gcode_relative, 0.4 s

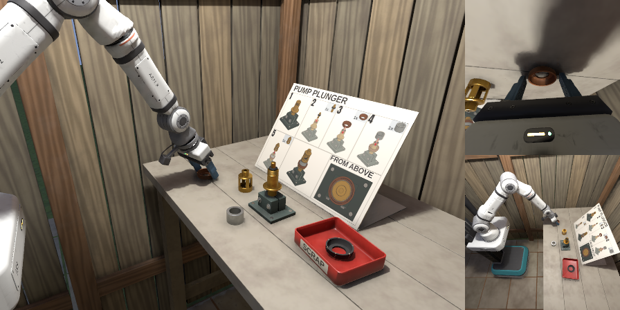R 659 210 19, 45 16 -88, -33 94 0, 68. Camera 304 -634 463, 43 81 -39, 88 -47 -1

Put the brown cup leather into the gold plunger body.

G91 G1 X0.0 Y0.0 Z0.0 A0.0 B0.0 C0.0 S44.3
